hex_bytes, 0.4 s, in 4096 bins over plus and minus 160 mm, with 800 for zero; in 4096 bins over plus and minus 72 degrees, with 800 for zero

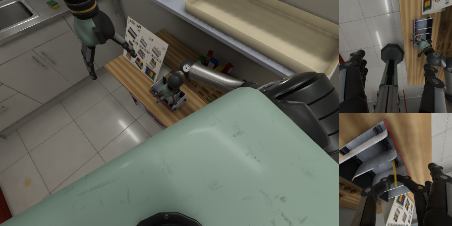R -17 719 448, -20 95 24, -91 -9 -41, 0, tips 0 -10 145, 23 78 145, 0 7 146, -23 78 145. L -190 317 327, 0 100 0, 86 0 52, 126, tips 0 76 145, 23 -74 147, 0 -74 147, -23 -74 147. Base. Head -31 66. Camera 820, 0 91 40, 100 0 0

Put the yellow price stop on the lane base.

8508248A777E82E66EFFB800800800800800800800800800800800800800800800800800800000800800800800800800800800800800800800800800800800800
